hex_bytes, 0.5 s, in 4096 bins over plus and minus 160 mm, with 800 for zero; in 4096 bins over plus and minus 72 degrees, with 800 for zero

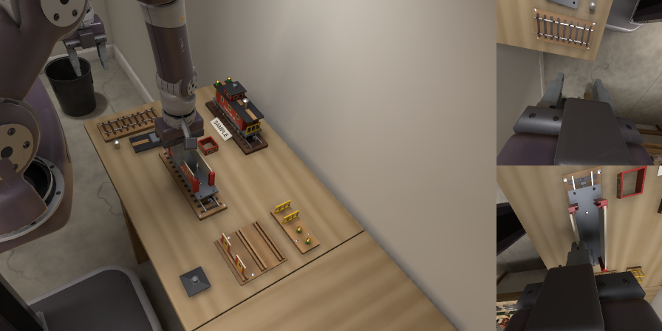R -93 664 599, 0 100 0, 84 1 54, 2. L -347 591 829, 0 100 -1, -84 0 -54, 57. Base. Camera 1563, 7 75 66, 100 -10 0

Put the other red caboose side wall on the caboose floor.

80280189F800800800FFF80080080080080080063C800800800
